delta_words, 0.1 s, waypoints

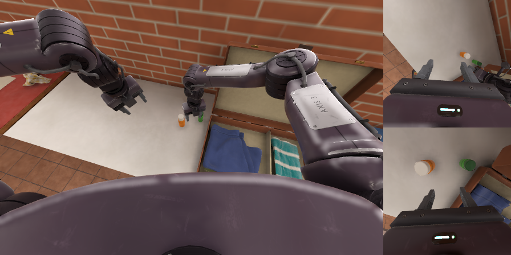R 12 611 403, -1 100 0, 96 0 29, 63. L -221 400 321, 0 96 27, 75 -17 64, 69. Base. Camera 756, 0 88 48, 100 0 0

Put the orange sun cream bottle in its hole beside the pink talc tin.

R left 65 down 5 away 34 ccw 7 L right 0 tipaway 0 B500500500
